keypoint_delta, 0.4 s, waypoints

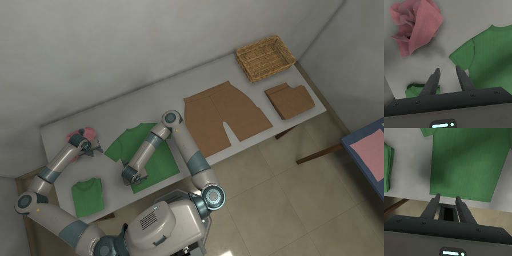R -275 1378 150, 0 100 0, 91 0 42, 50. L -565 1386 316, 0 100 0, 91 0 43, 51. Base. Camera 1519, 3 94 33, 100 -3 0

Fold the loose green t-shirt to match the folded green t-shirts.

R461572455503499504492500499 L534563516493501497505500502 B500500500
